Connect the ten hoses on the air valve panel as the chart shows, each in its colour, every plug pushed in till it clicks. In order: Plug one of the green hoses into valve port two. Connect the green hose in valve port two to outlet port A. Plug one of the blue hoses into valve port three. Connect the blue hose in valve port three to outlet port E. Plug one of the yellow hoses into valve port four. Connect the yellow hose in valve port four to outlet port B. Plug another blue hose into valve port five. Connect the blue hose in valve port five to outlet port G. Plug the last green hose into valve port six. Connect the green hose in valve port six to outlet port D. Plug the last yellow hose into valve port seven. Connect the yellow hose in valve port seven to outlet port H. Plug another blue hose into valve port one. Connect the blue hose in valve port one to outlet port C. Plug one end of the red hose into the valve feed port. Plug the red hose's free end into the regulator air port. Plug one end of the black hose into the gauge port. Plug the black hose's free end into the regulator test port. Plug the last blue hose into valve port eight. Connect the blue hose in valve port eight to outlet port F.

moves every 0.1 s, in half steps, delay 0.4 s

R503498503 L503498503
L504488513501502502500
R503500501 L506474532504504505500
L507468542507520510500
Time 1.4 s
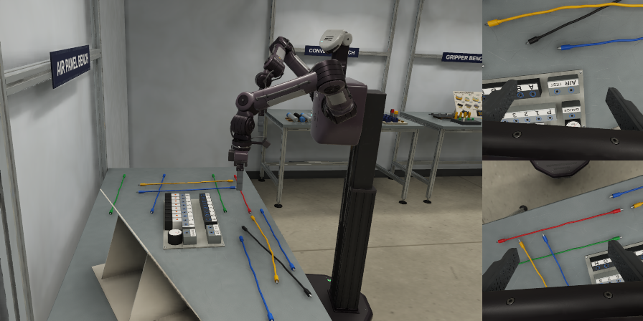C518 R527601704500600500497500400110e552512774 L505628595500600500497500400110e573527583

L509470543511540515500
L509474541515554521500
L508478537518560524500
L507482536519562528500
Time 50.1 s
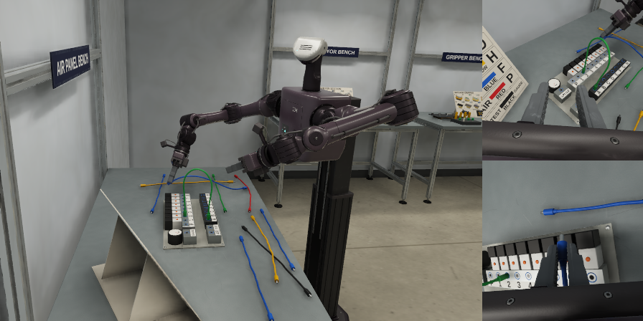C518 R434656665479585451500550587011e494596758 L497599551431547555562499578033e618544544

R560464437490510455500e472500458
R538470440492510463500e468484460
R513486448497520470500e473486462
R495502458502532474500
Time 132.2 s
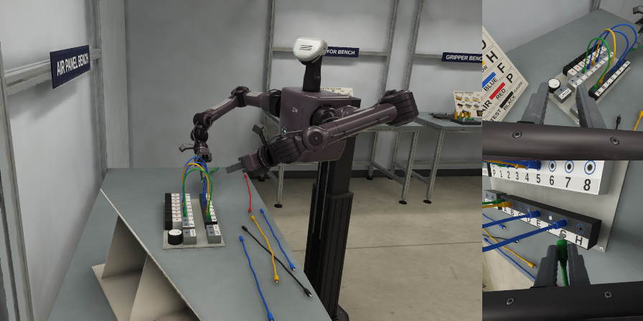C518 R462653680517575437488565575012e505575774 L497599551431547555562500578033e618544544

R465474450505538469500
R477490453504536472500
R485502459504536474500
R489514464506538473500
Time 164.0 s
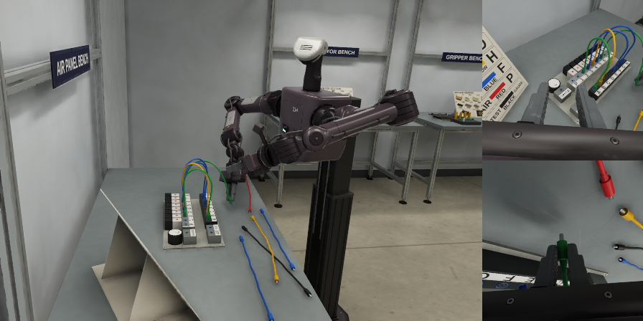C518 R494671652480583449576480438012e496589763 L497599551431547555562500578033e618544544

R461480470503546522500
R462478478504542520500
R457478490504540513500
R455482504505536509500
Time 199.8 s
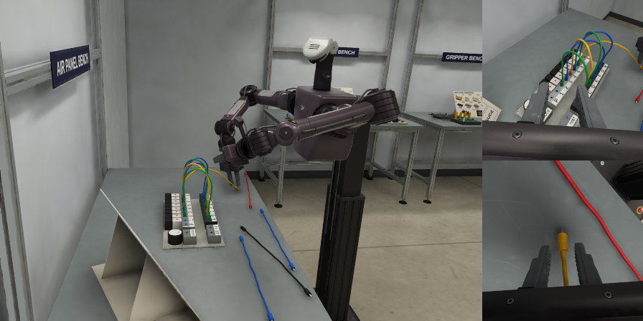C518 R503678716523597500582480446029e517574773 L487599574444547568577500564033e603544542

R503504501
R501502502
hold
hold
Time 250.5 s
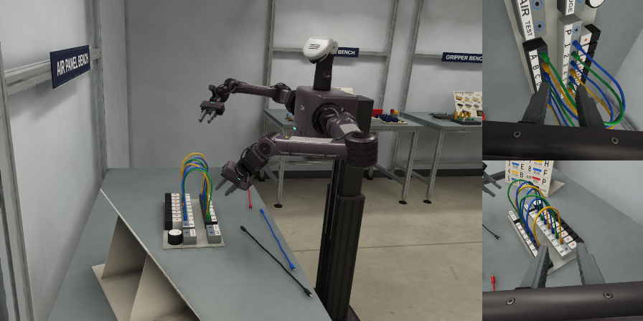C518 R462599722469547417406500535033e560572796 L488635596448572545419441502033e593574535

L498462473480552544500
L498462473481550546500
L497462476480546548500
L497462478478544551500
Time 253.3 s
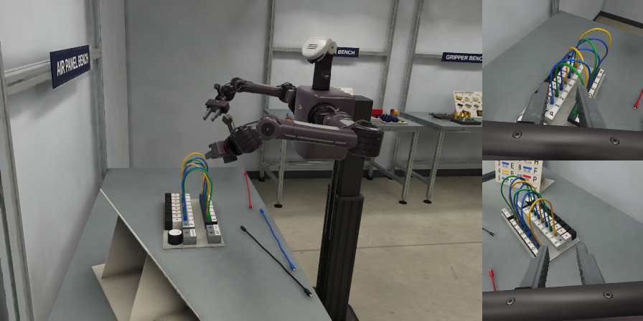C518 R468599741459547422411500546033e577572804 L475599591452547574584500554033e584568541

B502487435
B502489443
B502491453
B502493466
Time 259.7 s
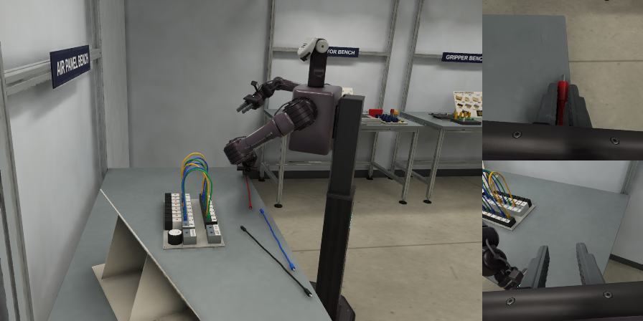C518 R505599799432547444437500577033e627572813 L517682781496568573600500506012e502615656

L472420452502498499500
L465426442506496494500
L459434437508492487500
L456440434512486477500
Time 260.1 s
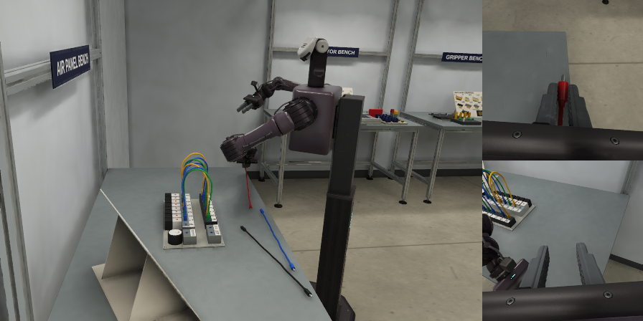C518 R505599799432547444437500577033e627572813 L515666777496568573600500506012e496610651

L456440432514482471500
L454442433513480467500
L454440433511478463500
L454440435510476459500
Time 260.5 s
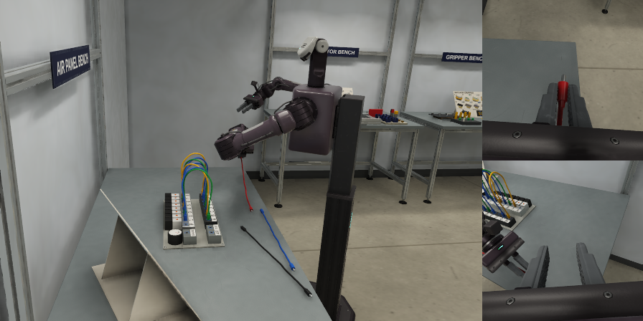C518 R505599799432547444437500577033e627572813 L506651765496564576599493511012e493605634

L454440435510476457500
L454438435506476454500
L455436437504476453500
L457436436502476453500
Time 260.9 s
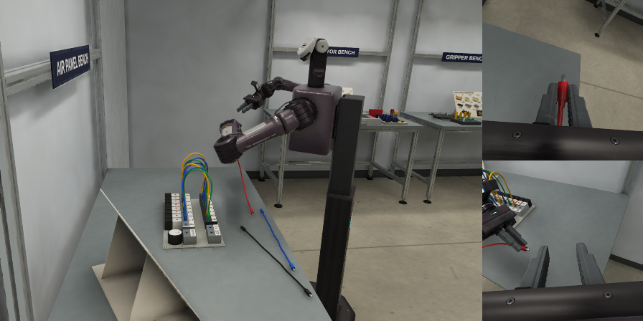C518 R505599799432547444437500577033e627572813 L496637750500557582590465525012e495602615

L457438436498476453500
L456438434495476449500
L456438434491474450500
L458438432486472450500
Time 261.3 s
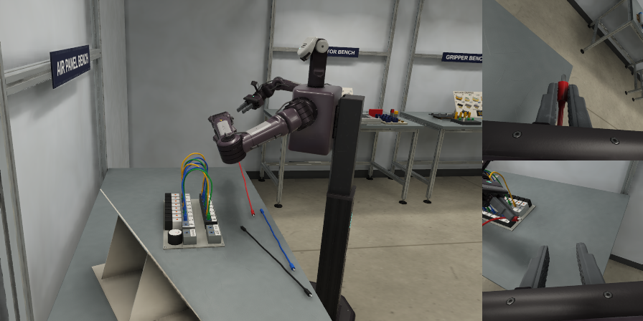C518 R505599799432547444437500577033e627572813 L485624736503553585566436538012e498596602

L457442430484472450500
L457444430481472452500
L458446427479470452500
L460448425477470455500e488442502
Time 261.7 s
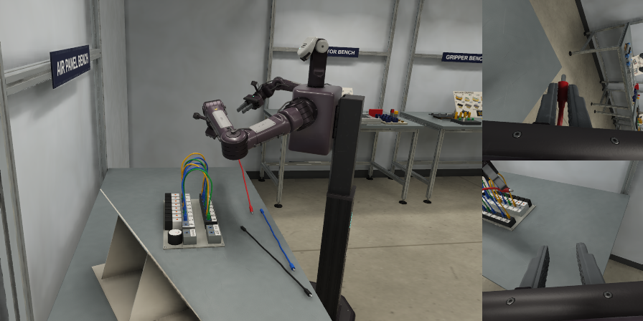C518 R505599799432547444437500577033e627572813 L474609719508556582524419553012e499589596

L459452423477470459500e489426497
L463454430479472467500e496430499
L469460441483478474500e495442506
L475470455489486485500e497456505
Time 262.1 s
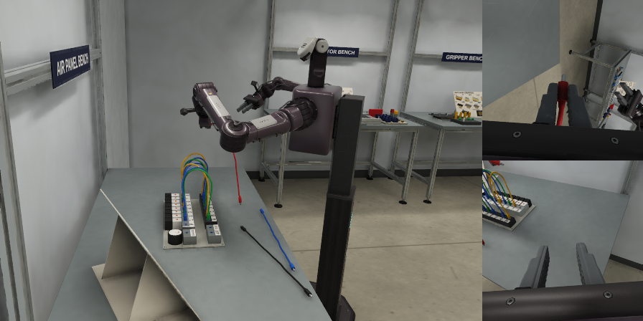C518 R504599799432547444437500577033e627572813 L466598705511564576486425565012e498579595

L485478471494492494500e499470504
L493488485e498484507
L500496494e499494503
L501498497
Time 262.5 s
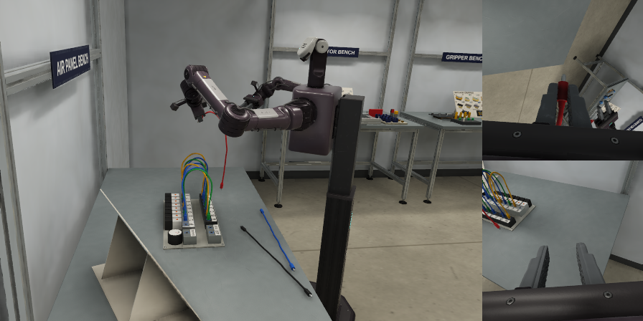C518 R505599799432547444437500577033e627572813 L458589691513571569457441568012e498567595

hold
hold
hold
hold
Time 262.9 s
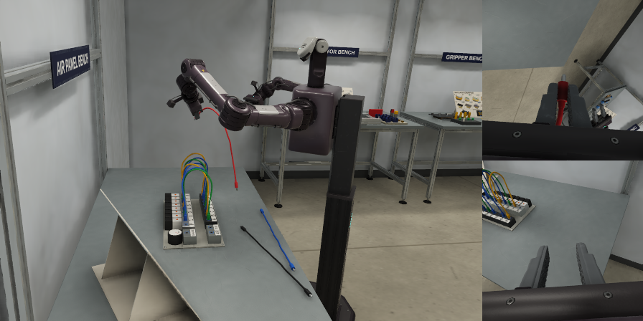C518 R505599799432547444437500577033e627573813 L456587688513572568455443569012e498564594

hold
B499502503
B498507513
B496515527
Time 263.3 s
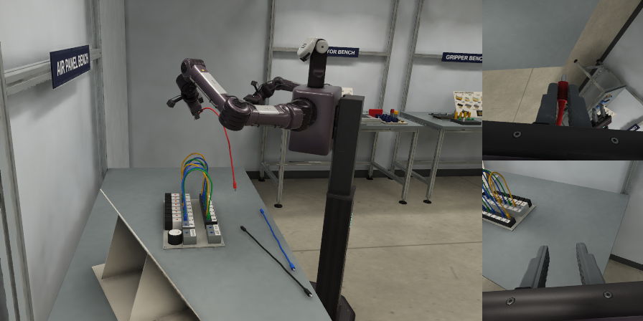C518 R504599799432547444437500577033e627573813 L456587689513572568455443569012e498564594

B493523540
B490529552
B489534561
B488537567
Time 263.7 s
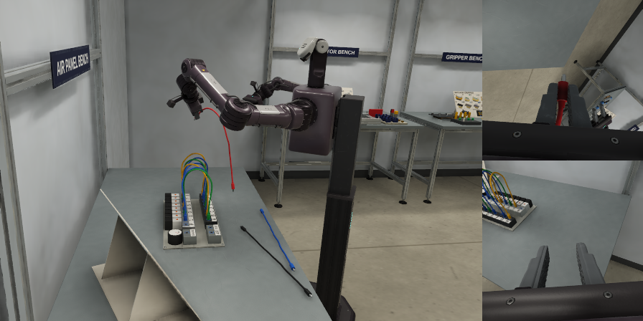C518 R502599795433547442435500576033e621573810 L456587684511572568453443568012e502564587

B486539570
B486539572
B487538569
B488535564
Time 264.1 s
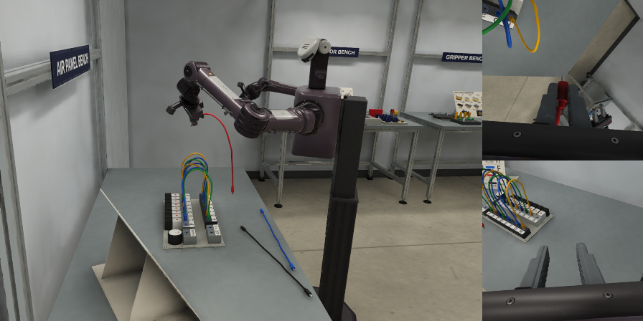C518 R484599762444547432423500563033e598573798 L458587644499572570442443558012e521564556

B489531556
B492525546
B494519533
B497511520
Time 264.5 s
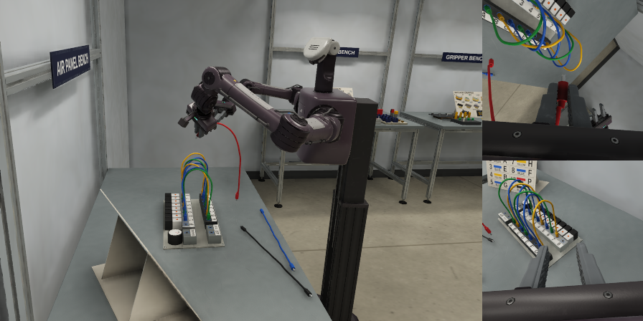C518 R470599718460547422411500545033e574573778 L470587598484572568431443545012e550564525

hold
hold
hold
hold
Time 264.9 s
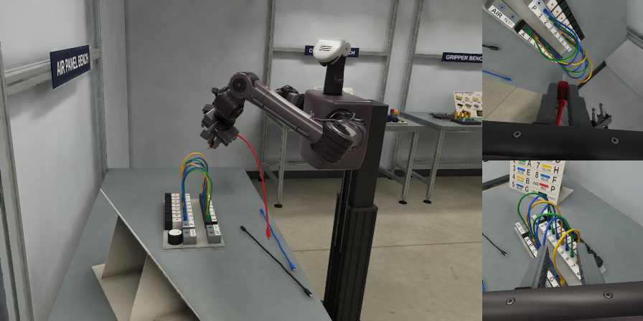C518 R467599690470548417406500534033e564572766 L482587571476571566426443535012e567564512

hold
hold
hold
hold
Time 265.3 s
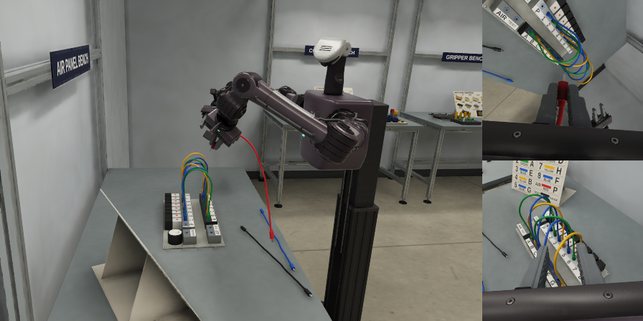C518 R466599691471547417406500533033e563572766 L481587572476572565426443535012e567564513

hold
hold
hold
hold
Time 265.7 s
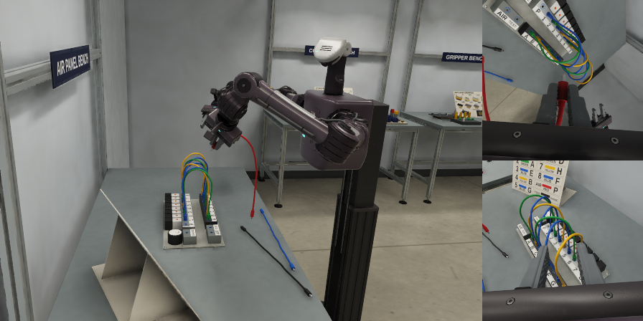C518 R466599690471547417406500533033e563573766 L482587571475572565426443535012e567564512

hold
hold
hold
hold
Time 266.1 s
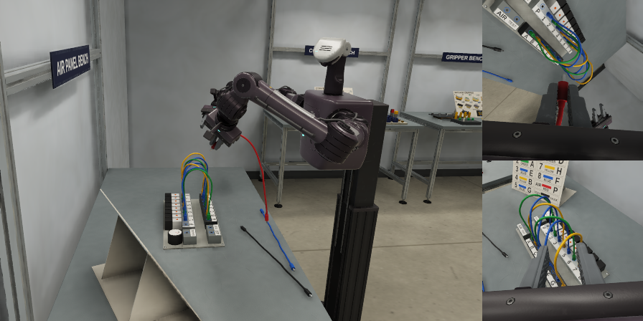C518 R466599690471547417406500533033e563573766 L482587571476572565426443535012e567564512

hold
hold
hold
hold
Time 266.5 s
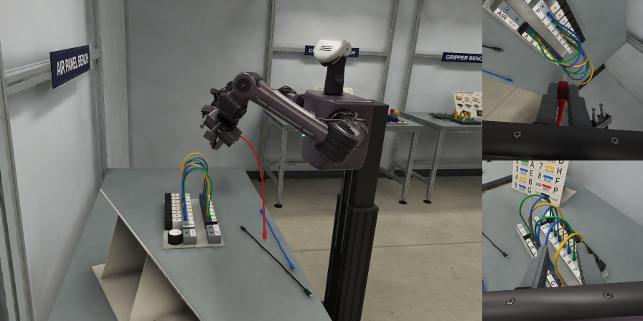C518 R466599690471547417406500533033e563573766 L482587571476572565426443535012e567564512

hold
hold
hold
hold
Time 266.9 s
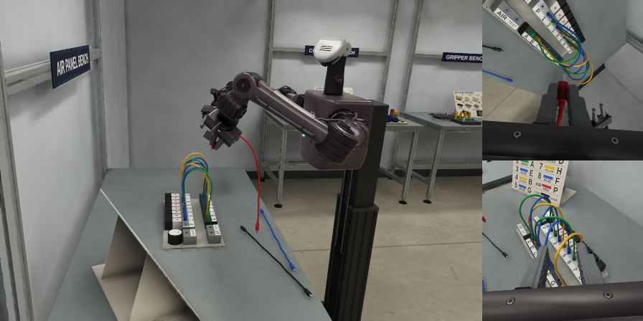C518 R466599690471547417406500533033e563573766 L482587571476572565426443535012e567564512

hold
hold
hold
L502502499
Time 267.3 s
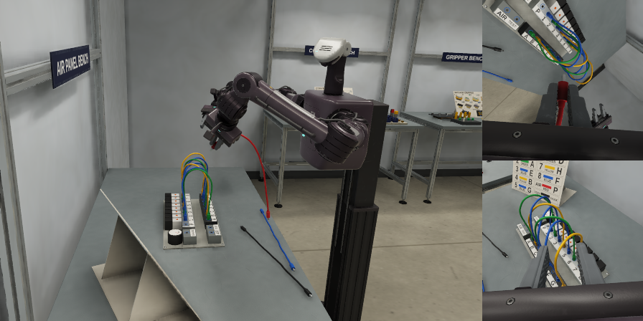C518 R466599690471547417406500533033e563573766 L482587571476572565426443535012e567564512

L499516504501500502500
L497536511501500504500e513504494
L495556518504500505500e520506492
L495568523504502507500e514522491
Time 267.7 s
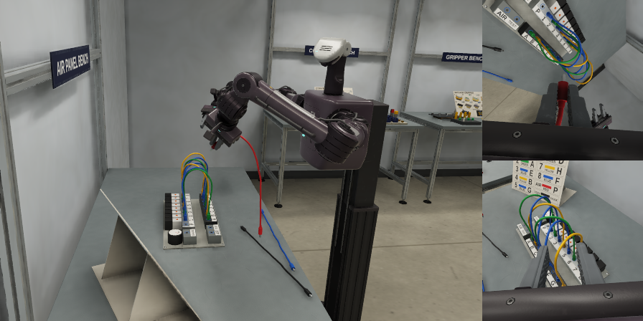C518 R466599690471547417406500533033e563573766 L482587571476572565426443535012e567564512

L489576524503506510500
L482582524503510510500
L477584526502512508500
L472582524502514506500
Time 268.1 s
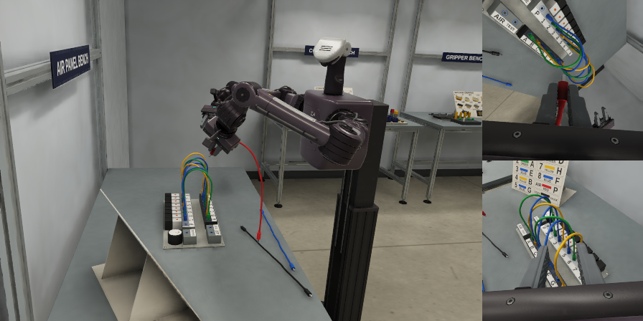C518 R466599690471547417406500533033e563573766 L480596574474570566428440535012e570567511

L471580522499516503500
L472582519497516497500
L477584520494516494500
L481584521493514490500
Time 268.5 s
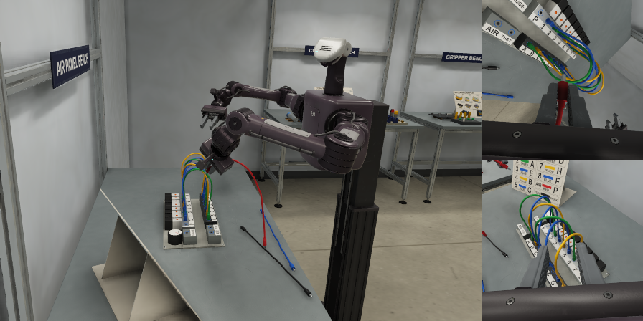C518 R466599690471547417406500533033e563573766 L476615580476567570434435539012e565574513

L481572525494512489500
L476554531497506490500
L476530531497490484500
L478514530499472477500
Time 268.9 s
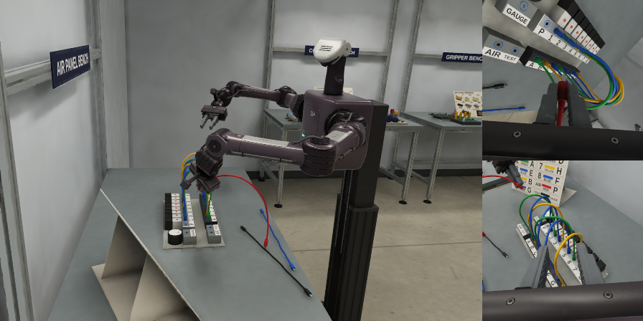C518 R466599690471547417406500533033e563573766 L469634585487570570438439549012e551577521

L478512530502462472500
L482518529505460469500
L482524524505460469500
L484530522504460472500
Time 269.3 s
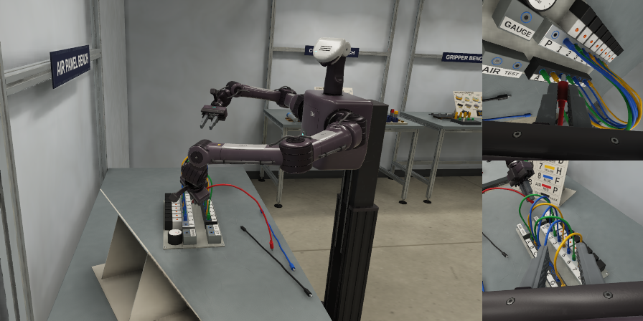C518 R466599690471547417406500533033e564573766 L463644591494572569430448549012e542580530

L487534519506460471500
L490538514506460471500
L495540510506462473500
L497540505505464475500
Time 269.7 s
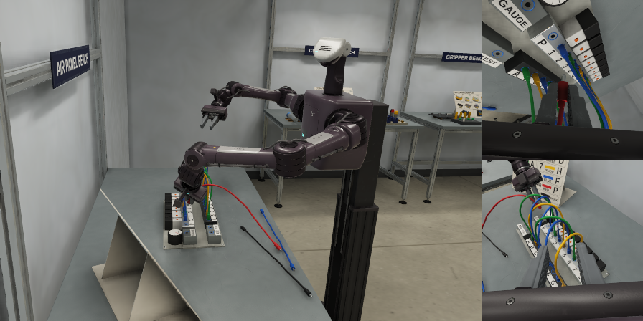C518 R466599690471547417406500533033e564573766 L458649598490572568409466523012e539586535

L499536504505470477500
L501528502505476482500
L502520499503482489500
L504514499502490493500
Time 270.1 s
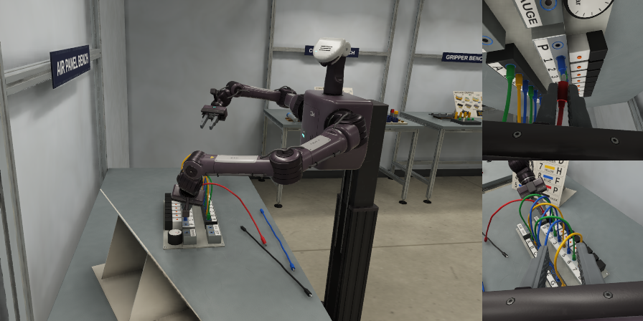C518 R466599690471547417406500533033e564573766 L456659601485572567401489489012e539593538

L504506499501496497500
hold
hold
hold
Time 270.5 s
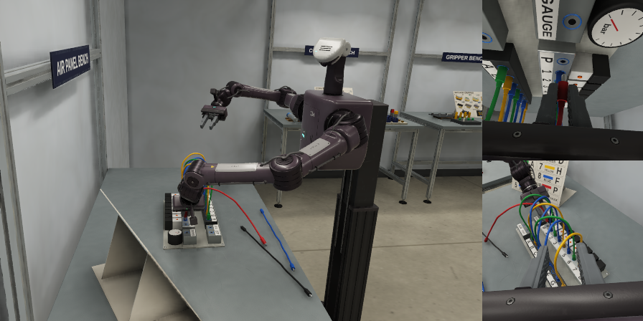C518 R466599690471547417406500533033e564573766 L455664602483572567403499476012e539597540

hold
hold
L504496499
hold
